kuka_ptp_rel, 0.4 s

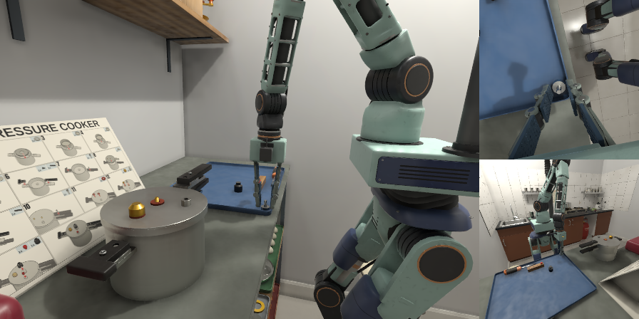R joints -31 36 -27 139 65 17 34, 335 30 839, 0 0 -100, -100 -1 0, 29. Torso joints 401. Base. Camera 235 719 1124, 25 -94 -23, -97 -26 2

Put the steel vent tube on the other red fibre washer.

PTP_REL {A1 -0.70, A2 -0.12, A3 -0.58, A4 -0.09, A5 -0.61, A6 0.39, A7 0.83}
GRIP(29.3)
